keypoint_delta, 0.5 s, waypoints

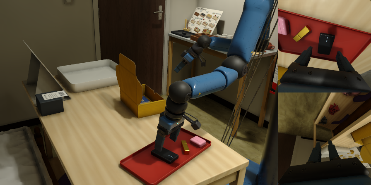R 228 541 1587, -59 78 21, -34 0 -94, 26. L 102 593 894, -15 98 14, -68 0 -73, 80. Base. Camera 663, 0 40 92, 100 0 0

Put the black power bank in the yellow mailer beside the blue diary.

R500500500 L498551499 B500500500
